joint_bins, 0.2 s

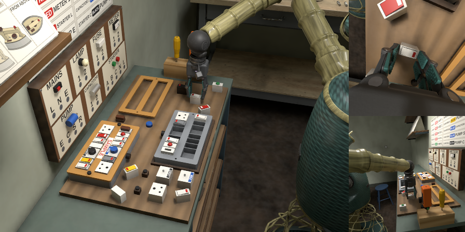R joints 138 53 43 120 -69 -73 -39, 625 -273 63, 0 1 -100, 100 3 0, 48. Torso joints 466. Camera 329 1011 965, 23 -75 -62, -96 -29 -1

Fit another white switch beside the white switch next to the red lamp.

128 128 128 128 128 128 128 68 128
